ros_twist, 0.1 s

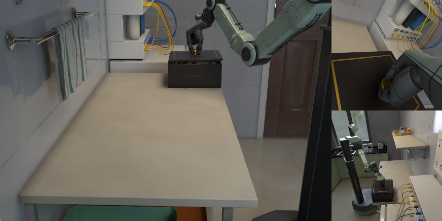R 108 -709 955, 0 4 -100, 13 -99 -4, 12, tips 20 33 149, 21 74 150, 9 54 76, -13 52 68. Base. Camera 1129 875 1332, -45 -83 -34, -88 48 0

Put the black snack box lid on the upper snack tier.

twist: {linear: {x: 0.001, y: -0.007, z: -0.010}, angular: {x: 0.00, y: 0.00, z: 0.00}}
gripper: {position: 0.000}
thumb: {thumb_x: 0.000, thumb_y: 0.000, thumb_z: 0.000}
index: {index_x: 0.000, index_y: 0.000, index_z: 0.000}
middle: {middle_x: 0.000, middle_y: 0.000, middle_z: 0.000}
ring: {ring_x: 0.000, ring_y: 0.000, ring_z: 0.000}
cmd_vel: {linear: {x: 0.000, y: 0.000}, angular: {z: 0.00}}
